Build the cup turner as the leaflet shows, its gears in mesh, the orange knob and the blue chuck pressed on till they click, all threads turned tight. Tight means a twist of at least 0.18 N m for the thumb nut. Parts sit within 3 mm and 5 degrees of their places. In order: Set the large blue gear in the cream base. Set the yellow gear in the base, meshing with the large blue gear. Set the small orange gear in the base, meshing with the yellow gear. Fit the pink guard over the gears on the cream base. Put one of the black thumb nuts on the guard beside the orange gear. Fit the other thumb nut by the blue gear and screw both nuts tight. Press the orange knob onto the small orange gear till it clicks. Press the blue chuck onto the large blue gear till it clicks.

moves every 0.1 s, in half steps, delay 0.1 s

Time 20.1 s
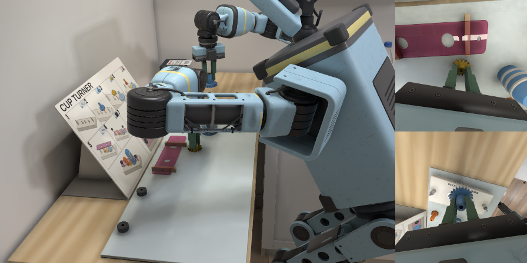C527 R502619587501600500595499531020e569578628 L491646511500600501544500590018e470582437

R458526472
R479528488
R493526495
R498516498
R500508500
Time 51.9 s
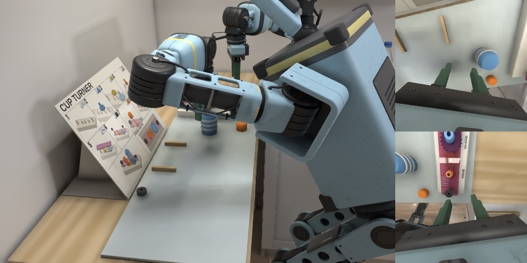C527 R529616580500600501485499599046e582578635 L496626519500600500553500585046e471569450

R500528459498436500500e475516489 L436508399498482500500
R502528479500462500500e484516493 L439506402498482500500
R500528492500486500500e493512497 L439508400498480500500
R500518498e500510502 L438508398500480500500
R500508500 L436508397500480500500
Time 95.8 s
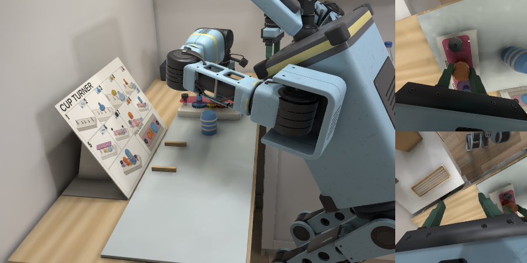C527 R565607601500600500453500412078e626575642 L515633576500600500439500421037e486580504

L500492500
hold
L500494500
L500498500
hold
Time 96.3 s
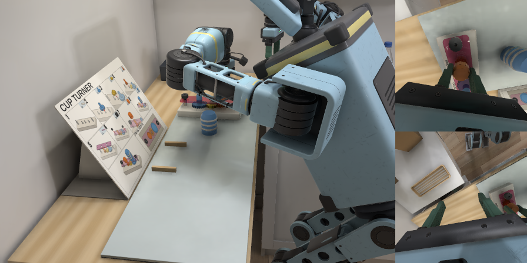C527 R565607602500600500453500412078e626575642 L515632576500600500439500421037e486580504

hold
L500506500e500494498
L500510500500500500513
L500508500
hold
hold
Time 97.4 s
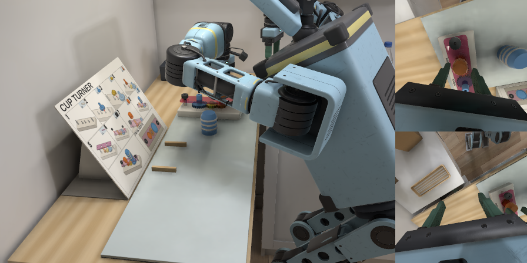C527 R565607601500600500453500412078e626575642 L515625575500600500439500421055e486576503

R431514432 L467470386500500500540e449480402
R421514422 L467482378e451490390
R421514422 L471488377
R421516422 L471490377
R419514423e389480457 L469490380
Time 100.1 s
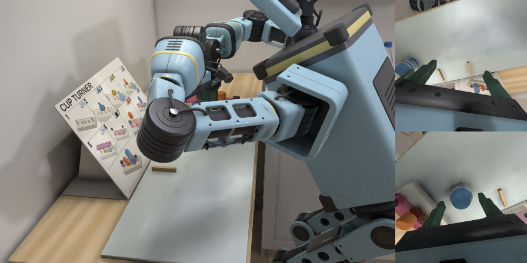C527 R502633540500600500453500412078e547573603 L491610482500600500439500421110e481580410

R500536500
R500526500
R500520500
hold
hold
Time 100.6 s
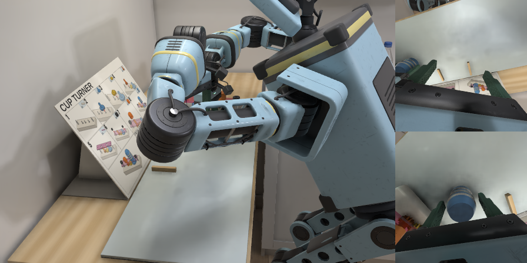C527 R502642540500600500453500412078e546579603 L491610482500600500439500421110e481580410

R500500500498502498467
R500500500
R500500500500500500500
hold
hold
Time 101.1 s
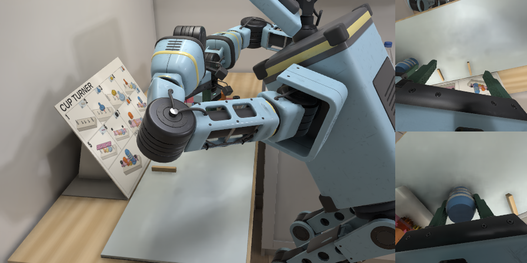C527 R502642540500600499453500412057e546579603 L491610482500600500439500421110e481580410

hold
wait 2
R497470515
R493442536
R488432562
R486436580
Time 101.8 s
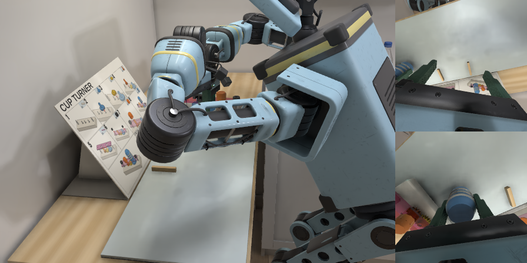C527 R501634546500600500453500412057e548576606 L491610482500600500439500421110e481580410

R482440591
R481444596e538476537
R483450595e535478532
R482458591
R485474577
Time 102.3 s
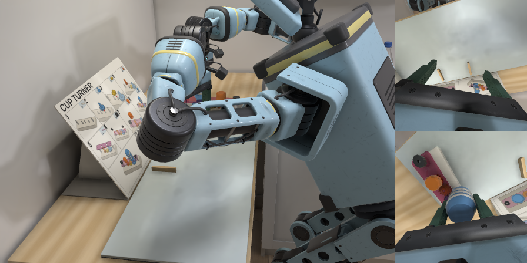C527 R496619571500600499453500412057e558569616 L491610482500600500439500421110e481579410

R489492557
R494510532
R498522511
R498518502
R500508500
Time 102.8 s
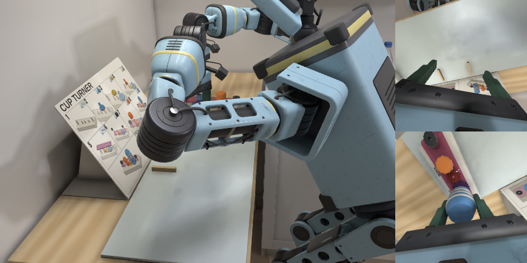C527 R494620581501600499453500412057e561571619 L491610482500600500439500421110e481579410

hold
hold
hold
R498506498500500502500
R498512498
R500516500
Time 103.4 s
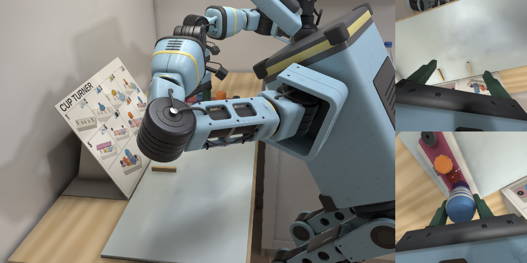C527 R494621581500600500453500412057e561571620 L491610482500600500439500421110e481579410

R500516500
R500518500
R500520500
R500522500
R500522500
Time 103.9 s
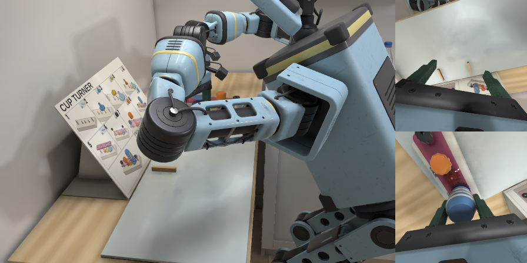C527 R494626581500600500453500412057e561574620 L491610482500600500439500421110e481579410

R500526500
R500532500
R500534500
hold
R500520502
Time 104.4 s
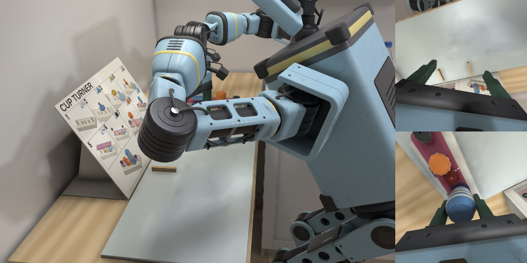C527 R494626581499600500453500412057e561574621 L492610482500600500439500421110e481579410

R498504500
R498496500
R500490500
R500488500
hold
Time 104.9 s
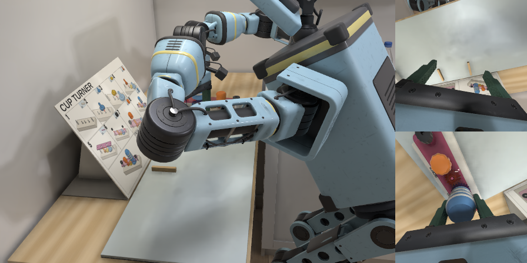C527 R494625581500600500453500412057e561574620 L491610482500600500439500421110e481579410

hold
hold
R500504500
R500508500502500500513
hold
R500502500500500500500
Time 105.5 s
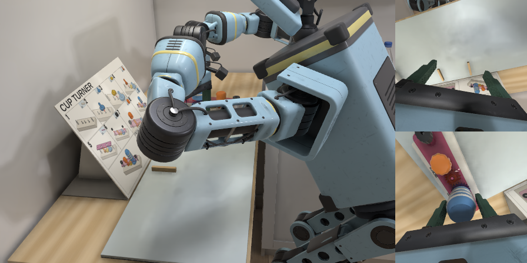C527 R494626581500600500453500412070e561574620 L491610482500600500439500421110e481579410

R500502500
R500496500
R500464500
R504432501
R525422511e526456507
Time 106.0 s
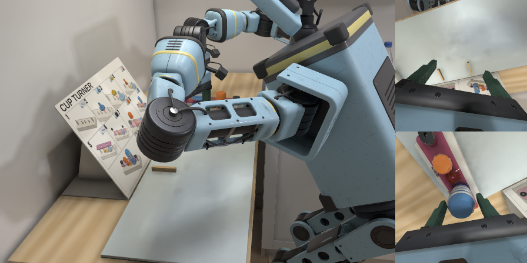C527 R494621581500600500453500412070e561573620 L491610482500600500439500421110e481579410

R552430526500500500540
R580456541
R598486549
R605502552
R602506551
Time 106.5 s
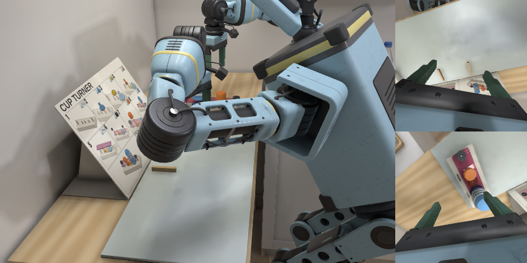C527 R513609591499600500453500412108e576566629 L491610482500600500439500421110e481580410

R591506545
R577506537
R557506529e563506520
R539504521
R520502510
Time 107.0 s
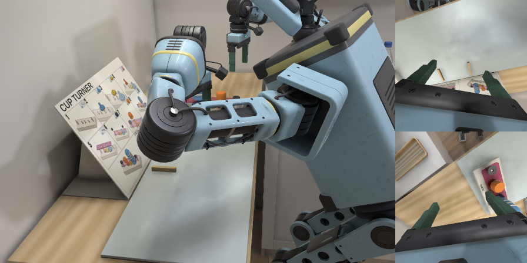C527 R534610601499600500453500412110e599569639 L491610482500600500439500421110e481579410

hold
hold
hold
hold
hold
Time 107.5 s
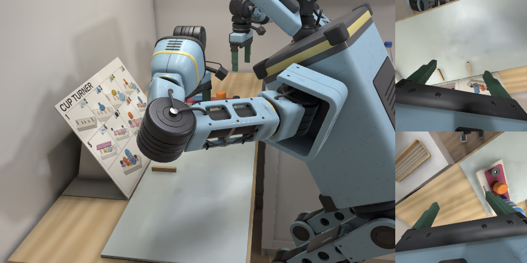C527 R536610602500600500453500412110e601570640 L491610482500600500439500421110e481579410

hold
hold
hold
hold
hold
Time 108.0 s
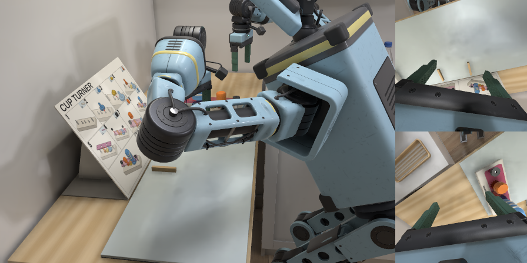C527 R536610602500600500453500412110e601570640 L491610482500600500439500421110e481579410

done
